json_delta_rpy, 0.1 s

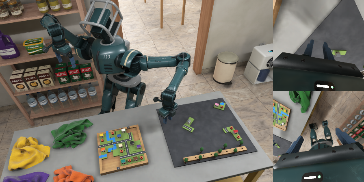R 349 -42 405, 0 0 -100, 0 -100 0, 110. L 202 556 92, 0 -1 -100, -96 27 0, 32. Base. Camera 914 901 1090, -57 -45 -69, -56 83 -8

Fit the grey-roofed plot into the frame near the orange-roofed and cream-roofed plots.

{"left": {"position": {"x": -16.4, "y": 16.3, "z": 0.1}, "rotation": {"roll": -0.1, "pitch": 0.0, "yaw": 2.3}}}
